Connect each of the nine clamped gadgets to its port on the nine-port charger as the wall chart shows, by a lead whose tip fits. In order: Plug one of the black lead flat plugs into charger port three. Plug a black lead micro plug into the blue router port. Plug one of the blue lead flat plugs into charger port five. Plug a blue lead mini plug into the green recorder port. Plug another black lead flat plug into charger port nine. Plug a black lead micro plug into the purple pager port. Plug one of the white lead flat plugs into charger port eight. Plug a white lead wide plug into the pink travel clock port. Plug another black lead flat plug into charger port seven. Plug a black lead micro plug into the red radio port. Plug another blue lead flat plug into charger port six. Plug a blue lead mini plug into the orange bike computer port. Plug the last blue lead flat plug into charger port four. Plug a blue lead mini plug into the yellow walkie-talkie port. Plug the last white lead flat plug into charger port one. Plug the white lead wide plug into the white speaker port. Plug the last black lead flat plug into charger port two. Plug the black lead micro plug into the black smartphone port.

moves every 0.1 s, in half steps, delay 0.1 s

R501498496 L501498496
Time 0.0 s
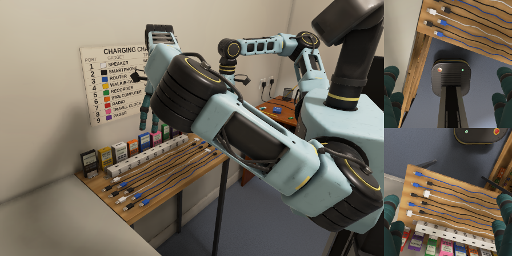C524 R535582471500600500462500408112t519434631i519566631m481566631r481434631e610524489 L481571409500600500538500592112t519566631i519434631m481434631r481566631e501530337

R501492498 L501492496
R501478498e498480499 L501480496e499482502
R502462499e498462499 L502462499e499464502
R503450497e498448501 L502452499e499450502
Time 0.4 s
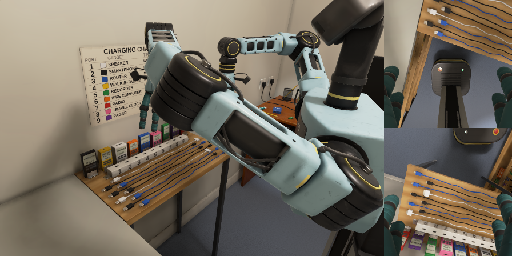C524 R535579472500600500462500408112t519434631i519566631m481566631r481434631e610523489 L481569409500600500538500592112t519566631i519434631m481434631r481566631e501529337

R503454497e496450501 L503454497e499454502
R501466496e496464499 L501466496e499468502
hold
hold
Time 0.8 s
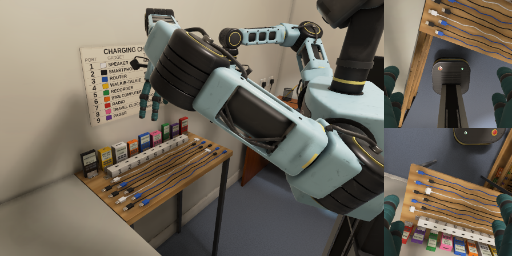C524 R535572471500600500462500408112t519434631i519566631m481566631r481434631e610515489 L481562409500600500538500592112t519566631i519434631m481434631r481566631e501521337

hold
hold
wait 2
L504500499502502499500
L510504507507504496500
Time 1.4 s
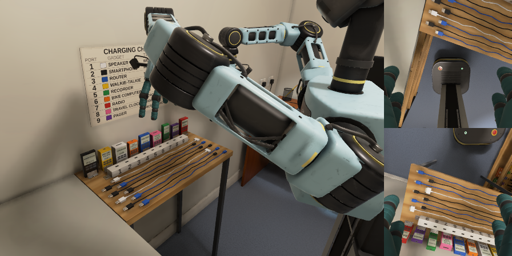C524 R535572471500600500462500408112t519434631i519566631m481566631r481434631e610515489 L481562409500600500538500592112t519566631i519434631m481434631r481566631e501521337

L519508520515508492500e495506494
L530512534525512486500e495506490
L541512545535516479500e492508485
L552508559545520473500e489516480
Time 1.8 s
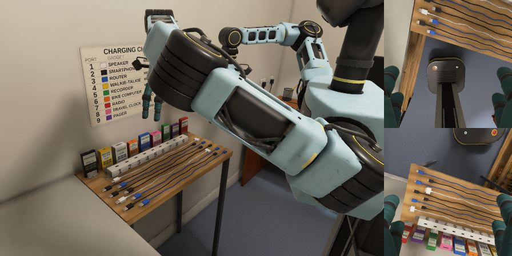C524 R535572471500600500462500408112t519434631i519566631m481566631r481434631e610514489 L484563413504600507542492591112t519566631i519434631m481434631r481566631e500521336

L564500568555520468500e488518478
L571488577564518464500e487520473
L577472580574512461500e485522466
L574452582581504457500e484526462
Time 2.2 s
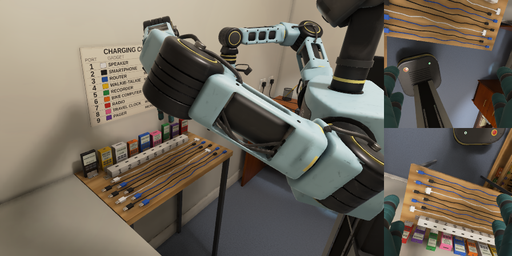C524 R535572471500600500462500408112t519434631i519566631m481566631r481434631e610515489 L494564425524591534547459578112t519566631i519434631m481434631r481566631e499523333

L563432578586494454500e483530458
L542416570589480453500e484534454
L514406558587466452500e485536452
L483408543580450452500e487536451
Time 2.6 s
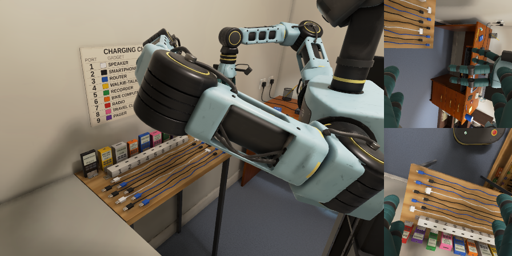C524 R535572471500600500462500408112t519434631i519566631m481566631r481434631e610514489 L506553441542556571530417548112t519566631i519434631m481434631r481566631e496527326

L456418529570438454500e488538455
L436438513556426456500e491536460
L426462495541420460500e491540466
L422492475526414462500e492538469
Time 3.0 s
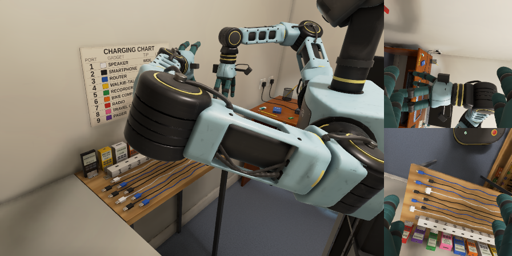C524 R535572471500600500462500408112t519434631i519566631m481566631r481434631e610514489 L500537448523510597495401511112t519566631i519434631m481434631r481566631e495532318

L422520452511412463500e494538471
L424550430497412466500e495536474
L434580406482412468500e497532474
L448600385469414470500e498528477
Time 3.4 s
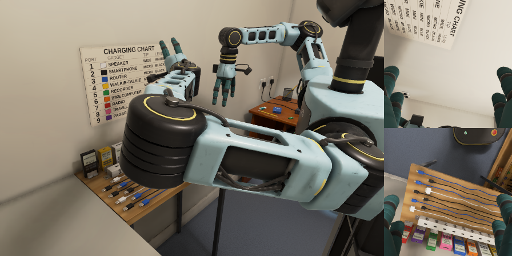C524 R535572471500600500462500408112t519434631i519566631m481566631r481434631e610515489 L485538442473501596472404493112t519566631i519434631m481434631r481566631e494538313

L467614363456418473500e500524477
L485622344445422474500e500524477
L501636317435424467500
L512654291434420448500e509506463
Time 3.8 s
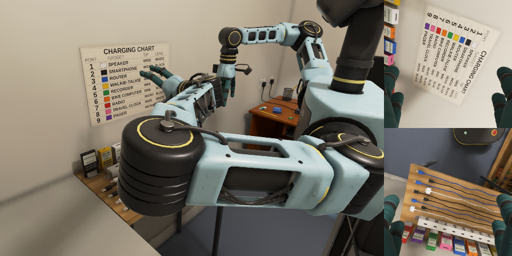C524 R535572471500600500462500408112t519434631i519566631m481566631r481434631e610515489 L477558420434527570459409497112t519566631i519434631m481434631r481566631e494543308

L521662283443414429500e515486456
L530648296461408420500e519478457
L540622318475404422500e520472458
L552596340483404429500e522474461
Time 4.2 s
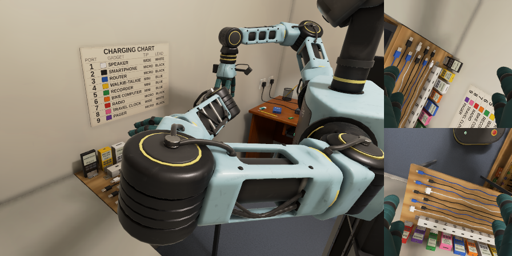C524 R535572471500600500462500408112t519434631i519566631m481566631r481434631e610515489 L479585384430568521430429497112t519566631i519434631m481434631r481566631e496543299

L561572361487410438500e523478465
L565552383488418449500e520482466
L565536404488428457500e517490471
L559522425487438465500e512492481
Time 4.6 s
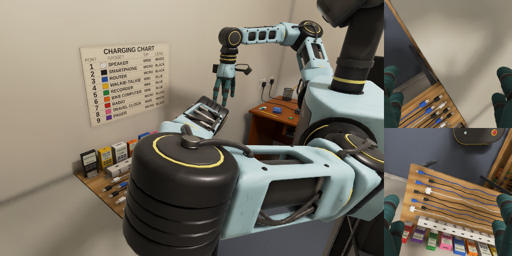C524 R535572471500600500462500408112t519434631i519566631m481566631r481434631e610514489 L491601356464591482420459456112t519566631i519434631m481434631r481566631e501539290

L548514443489450472500e511492484
L536508462492464479500e507494492
L523504478495478488500e504498493
Le501500498
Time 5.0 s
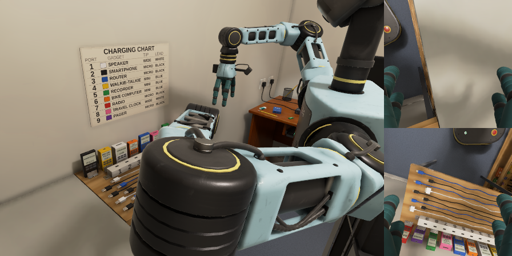C524 R535572471500600500462500408112t519434631i519566631m481566631r481434631e610514489 L498604346484594470429468438112t519566631i519434631m481434631r481566631e503538288

L506500495499496498500
hold
hold
hold
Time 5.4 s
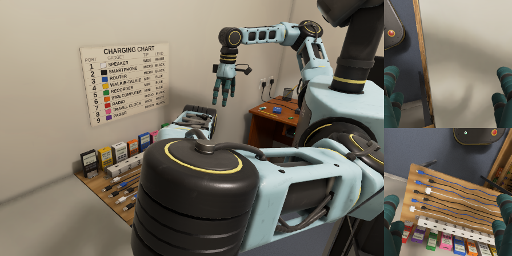C524 R535572471500600500462500408112t519434631i519566631m481566631r481434631e610514489 L500604345488594468431469435112t519566631i519434631m481434631r481566631e503538288

hold
L502498499
hold
hold
L502498499
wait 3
R502500499
R506504502498502501500
R509510505493508504500
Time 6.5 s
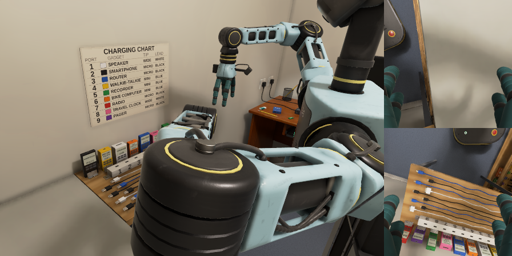C524 R535572471500600500462500408112t519434631i519566631m481566631r481434631e610515489 L500604345488594468431469435112t519566631i519434631m481434631r481566631e503538288

R512520510486512506500e528524512
R516528511481518509500e537534515
R518536509474520511500e547544518
R519540507469522514500e552560521
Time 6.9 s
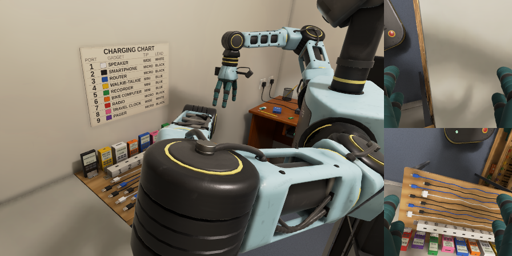C524 R537577473494599489454488412112t519434631i519566631m481566631r481434631e616521492 L500604345488594468431469435112t519566631i519434631m481434631r481566631e503538287

R519544506466522515500e554574522
R515544504467520513500e546586522
R511542497469516512500e538594519
R503540488470510510500e524598517
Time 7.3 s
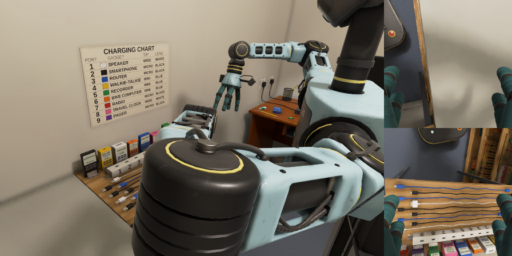C524 R539583474484595473446468422112t519434631i519566631m481566631r481434631e624531494 L500604345488594468431469435112t519566631i519434631m481434631r481566631e503538287

R493540473472500511500e508600517
R480540453473490509500e482606518
R471540429477480508500e455608518
R460536407479472507500e431598515
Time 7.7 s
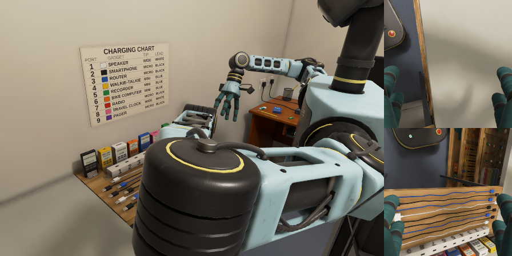C524 R537590468479587456449452429112t519434631i519566631m481566631r481434631e626548497 L500604345488594468431469435112t519566631i519434631m481434631r481566631e503538287

R455528389488462507500e405576512
R455520375496454505500e385554508
R463516369505448504500e371530500
R473514371516444503500e366502495
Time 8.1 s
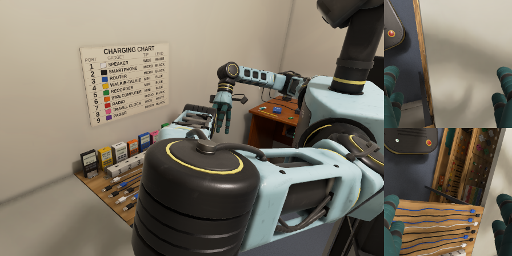C524 R530596449488584446468446423112t519434631i519566631m481566631r481434631e611563500 L500604345488594468431469435112t519566631i519434631m481434631r481566631e503538288

R483516385527444501500e363472485
R492520404539446501500e369452479
R500522429548450501500e381432472
R505524456553454503500e396416464 Le500500500
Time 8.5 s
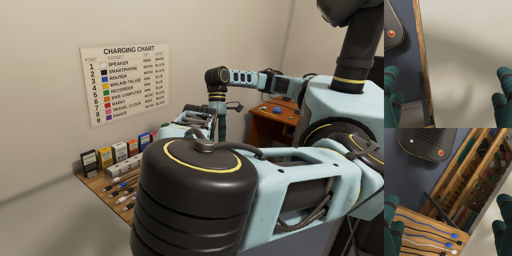C524 R526599430504592460497460408112t519434631i519566631m481566631r481434631e587561498 L500604345488594468431469435112t519566631i519434631m481434631r481566631e503538288

R504524485558460502500e412406458
R502522509560466503500e428404454
R500518527558474502500e445404453
R497510541555480503500e459410453
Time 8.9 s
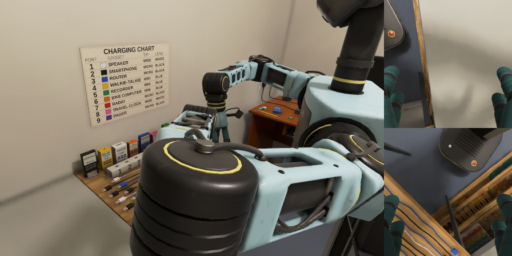C524 R527604428509599495520493402112t519434631i519566631m481566631r481434631e571546491 L500604345488594468431469435112t519566631i519434631m481434631r481566631e503538288

R495504546551484504500e471420456
R495498546544488505500e480434461
R497494541534492504500e487448467
R497494532526496503500e491462474
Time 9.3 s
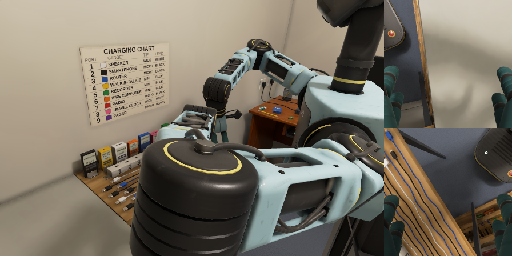C524 R526605437506597525529522407112t519434631i519566631m481566631r481434631e565532484 L500604345488594468431469435112t519566631i519434631m481434631r481566631e503538288

R498494520516498503500e496476484
R501496511
hold
hold
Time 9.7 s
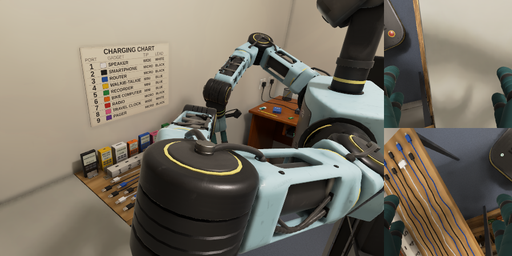C524 R525604440505594534530531410112t519434631i519566631m481566631r481434631e564527481 L500604345488594468431469435112t519566631i519434631m481434631r481566631e503538288

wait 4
R504500499
hold
hold
hold
B501500499
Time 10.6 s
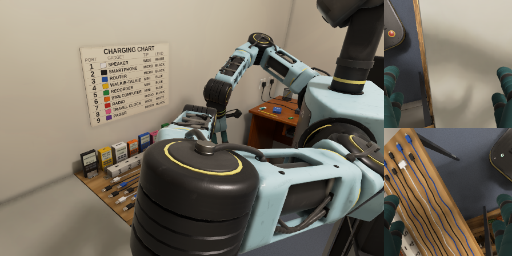C524 R525604440505594534530531410112t519434631i519566631m481566631r481434631e564526481 L500604345488594468431469435112t519566631i519434631m481434631r481566631e503538287

B506500492
B516500480
B527500466
B537499453
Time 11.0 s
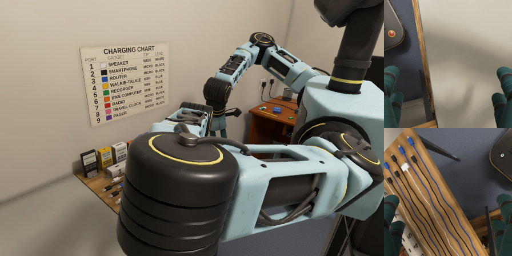C524 R525603444505594534526531409112t519434631i519566631m481566631r481434631e564527483 L496603350486594469428469437112t519566631i519434631m481434631r481566631e498538291

B545499443
B551498436
B554498432
B555498431
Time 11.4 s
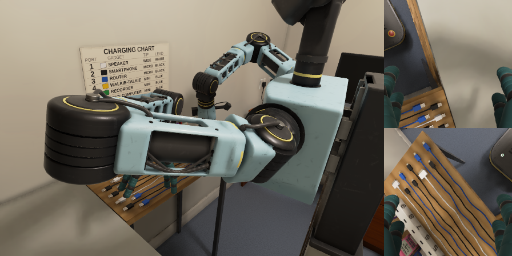C524 R520604465512594532511531406112t519434631i519566631m481566631r481434631e566527494 L475604376482594471419469451112t519566631i519434631m481434631r481566631e471538316

B553498433
B549498438
B543498446
B535499456
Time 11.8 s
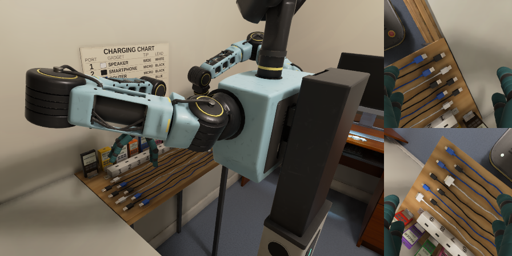C524 R520604490518594529491531405112t519434631i519566631m481566631r481434631e572526511 L458604413476594475410469469112t519566631i519434631m481434631r481566631e438538359

B524500469
B513500483
hold
hold
